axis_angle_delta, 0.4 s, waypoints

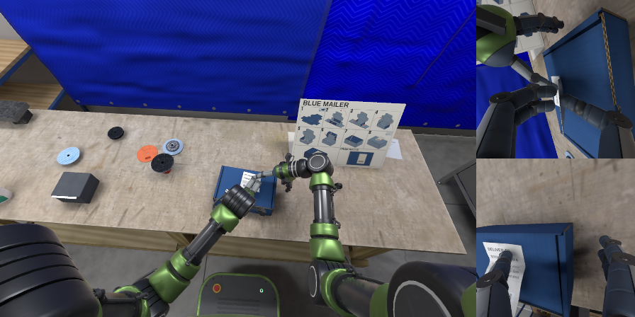R 517 -118 969, 9 30 -95, -12 -94 -31, 126, tips 0 -77 145, 12 74 147, -12 74 147. L 465 -38 1025, 74 -34 -58, -46 37 -81, 5, tips 0 15 129, 12 -7 130, -12 -7 130. Base. Head 3 57. Camera 102 3 1792, 54 3 -84, 5 -100 0

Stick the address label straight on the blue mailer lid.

right position: 0.0 0.0 -1.8; rotation: -0.91 0.22 -0.35 0.3; thumb: 0.0 0.4 0.2; index: 0.0 -0.1 -0.1; middle: 0.0 -0.1 0.0
left position: -0.1 0.0 0.0; rotation: -0.12 -0.85 0.51 0.2; gripper: 0.4; thumb: 0.0 -0.1 -0.1; index: 0.0 0.0 0.0; middle: 0.0 0.0 0.0
base: 0.0 0.0 0.0
